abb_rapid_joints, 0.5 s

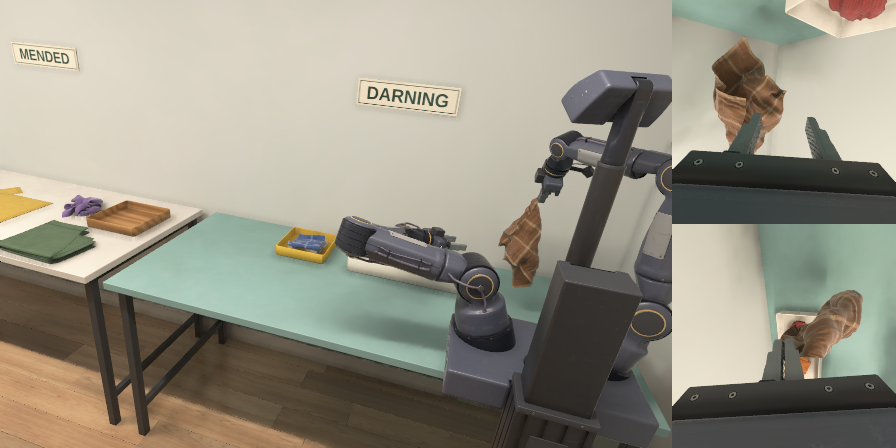R joints -81 23 -41 87 -20 67 133, 430 18 449, 50 1 -87, -87 -2 -50, 2. L joints 105 56 82 124 -165 -36 -109, 394 247 253, 57 -80 -17, 82 58 0, 55. Torso joints 558. Base. Camera -1005 311 861, 89 24 -40, 29 -95 8
T_ROB_R: MoveAbsJ [-81.0,22.5,-41.2,86.5,-20.3,66.7,133.1], vmax, fine, tool0;
T_ROB_R: g_MoveTo 1.9;
T_ROB_L: MoveAbsJ [105.0,55.8,81.7,124.3,-164.9,-35.7,-109.4], vmax, fine, tool0;
T_ROB_L: g_MoveTo 54.6;
Set_torso [558.4];
Set_base [0.0,0.0,0.0];

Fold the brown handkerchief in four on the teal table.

T_ROB_R: g_MoveTo 3.4;
Set_base [-0.1,0.0,0.0];
